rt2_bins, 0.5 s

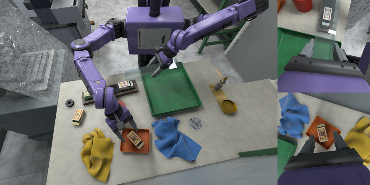R 698 -120 103, 40 36 -84, 68 -74 0, 62. L 364 -13 131, 17 -57 -80, -96 -29 0, 62. Base. Camera 822 -58 683, -50 -4 -87, -3 100 -2

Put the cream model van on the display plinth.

0 96 43 148 131 123 63 86 128 128 128 128 128 128 114 128 128 128
